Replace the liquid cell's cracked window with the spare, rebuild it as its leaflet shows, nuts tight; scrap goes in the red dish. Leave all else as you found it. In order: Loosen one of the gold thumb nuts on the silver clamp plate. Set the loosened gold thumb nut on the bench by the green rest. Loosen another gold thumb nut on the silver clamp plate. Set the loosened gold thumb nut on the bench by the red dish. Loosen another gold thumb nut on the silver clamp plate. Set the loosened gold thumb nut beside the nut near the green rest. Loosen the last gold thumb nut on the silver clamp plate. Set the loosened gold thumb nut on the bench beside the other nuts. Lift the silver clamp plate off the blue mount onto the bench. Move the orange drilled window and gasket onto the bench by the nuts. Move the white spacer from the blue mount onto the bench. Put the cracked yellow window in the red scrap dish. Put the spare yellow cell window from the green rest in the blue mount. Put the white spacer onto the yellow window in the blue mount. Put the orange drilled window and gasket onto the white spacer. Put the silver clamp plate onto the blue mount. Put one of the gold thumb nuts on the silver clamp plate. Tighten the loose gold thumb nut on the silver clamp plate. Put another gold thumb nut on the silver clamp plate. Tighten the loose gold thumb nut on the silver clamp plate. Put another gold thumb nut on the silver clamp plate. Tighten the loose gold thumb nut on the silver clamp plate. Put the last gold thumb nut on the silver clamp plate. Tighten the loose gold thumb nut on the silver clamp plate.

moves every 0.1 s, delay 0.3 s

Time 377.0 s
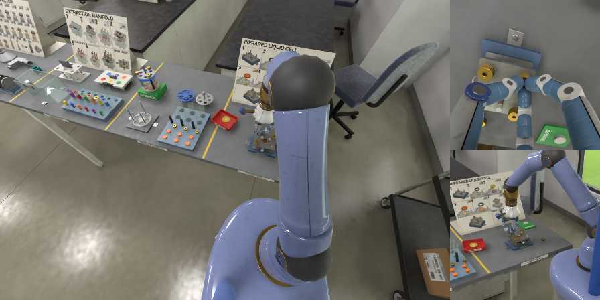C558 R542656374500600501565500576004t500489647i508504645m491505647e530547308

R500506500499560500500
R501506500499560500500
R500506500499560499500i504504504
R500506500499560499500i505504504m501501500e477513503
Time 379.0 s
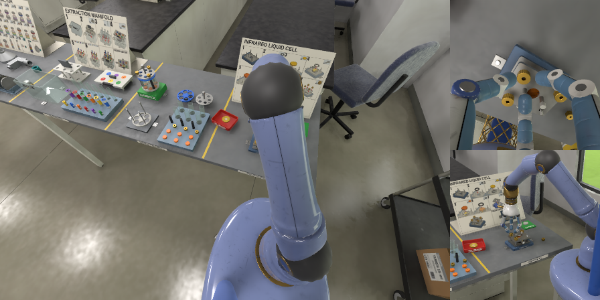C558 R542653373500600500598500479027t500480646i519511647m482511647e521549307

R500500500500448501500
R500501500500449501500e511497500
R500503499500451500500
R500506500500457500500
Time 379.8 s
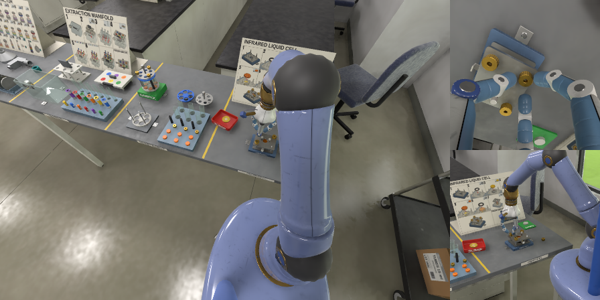C558 R542655373500600500530500596026t500480646i518510647m482510647e532546307

hold
hold
R500500500t500503500i497498500m503498500
Rt500505500i495497500m505497500
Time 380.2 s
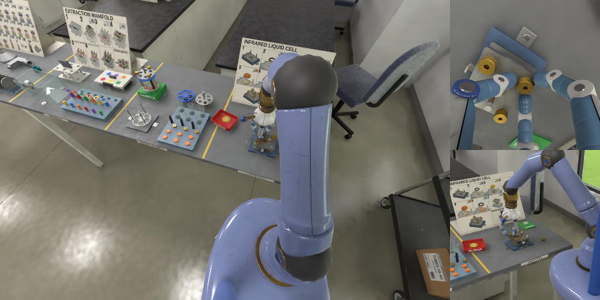C558 R542659373500600500526500597026t500480646i518510647m482510647e533548309

Ri495497500
Rt500505500i494497499m505497499
Rt500503500i499499499m505497500
Rt500501500i497498499m501499500
Rt500507496i488493494m509495495
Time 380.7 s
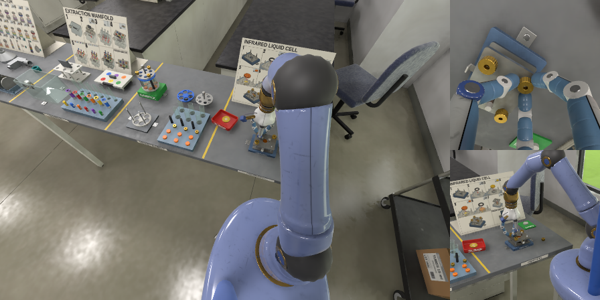C558 R542659373500600500526500596017t500484647i515509648m486508647e533548309

Rt500513493i481489489m516491489
Rt500514493i480489488m517490489
hold
Ri482489489m516491490
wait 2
R500500500500514500500
R500500500500528500500
R500499500500533500500t500514493i480489488m516489489
R500499500500533500500t500516491i478488486m518487487
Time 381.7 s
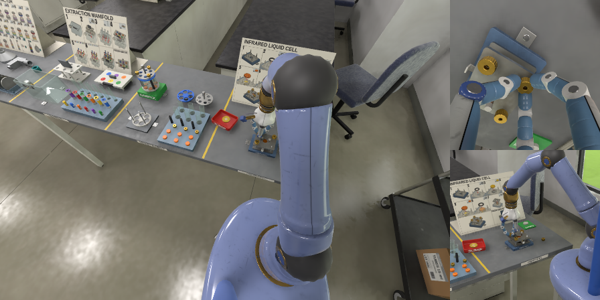C558 R542659373500600500526500596013t500486646i513508647m489507646e533548309

R500500500500532500500t500518490i475487484m520486486
R500499500500532500500t500516491i477489486m517487488
R500499500500533500500t500513493i481491489m513488491
R500499500500531500500i481492489
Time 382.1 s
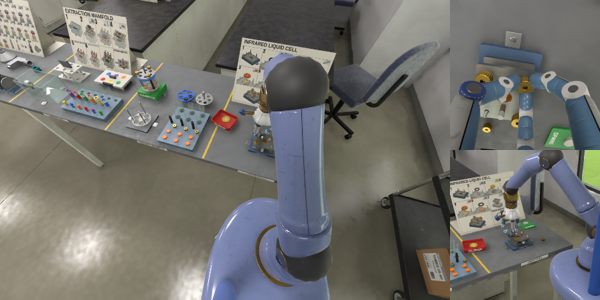C558 R542659373500600500567500574012t500486646i514507647m490508646e529548309

R500499500500519500500
Rm512487491
Rt500515492i478492488m514485489
Rt500517491i476491486m516484487
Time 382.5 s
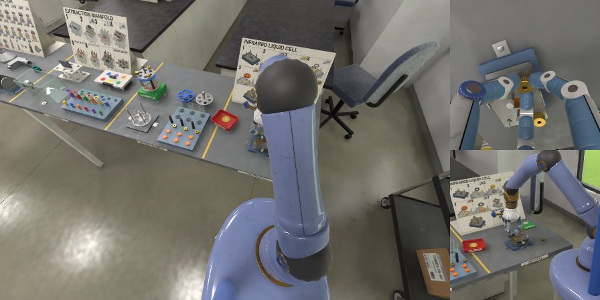C558 R542659373499600500594501534013t500485646i514506647m490508646e526549309

Rt500519489i474490483m518482485
hold
hold
R500498501i475489484m518482485
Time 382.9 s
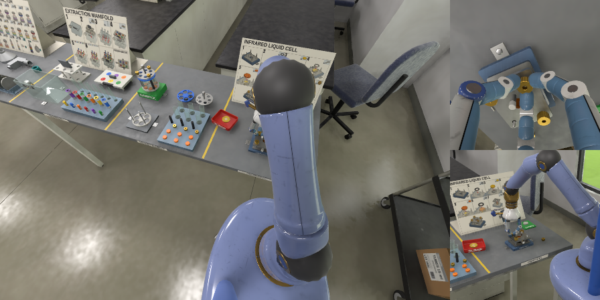C558 R542659373499600500596501529012t500485646i513506647m490508646e525549309

hold
hold
Rt500510495i487494493m510491493
Rt500501500i500500501m501500500
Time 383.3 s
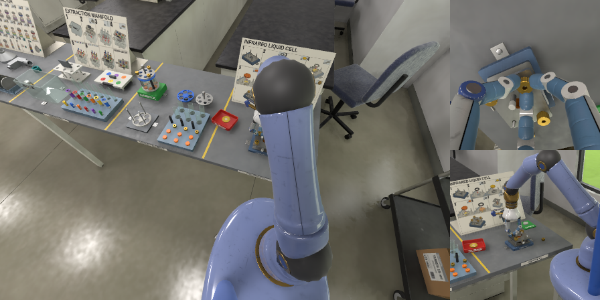C558 R542659373499600500596501529012t500486646i512507646m490508646e525549309

Rt500499500i501500500m499500500
Rt500499500i501501500m499501500
Rt500498499i501501499m499500499
Rt500498499i502502499m498501499
Rt500497499i503502499m497501499
Rt500498500
